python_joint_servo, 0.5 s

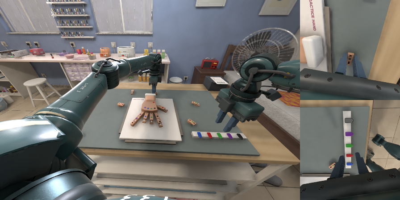R joints 109 21 -100 90 -72 86 116, 465 -47 98, 0 1 -100, -75 -66 -1, 30. L joints 96 30 -102 40 -80 88 120, 628 335 34, 1 0 -100, 93 36 0, 17. Torso joints 265. Base. Head 31 35. Camera 104 46 390, 70 43 -58, 52 -85 0
right.servo_j([1.906, 0.359, -1.745, 1.572, -1.256, 1.507, 2.027])
right.gripper.move(0.030)
left.servo_j([1.679, 0.520, -1.778, 0.699, -1.391, 1.539, 2.101])
left.gripper.move(0.017)
torso.move(0.265)
base.move(0.000, 0.000, 0.000)
head.move(0.549, 0.616)

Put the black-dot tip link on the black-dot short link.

left.servo_j([1.725, 0.526, -1.771, 0.713, -1.389, 1.586, 2.093])
left.gripper.move(0.000)
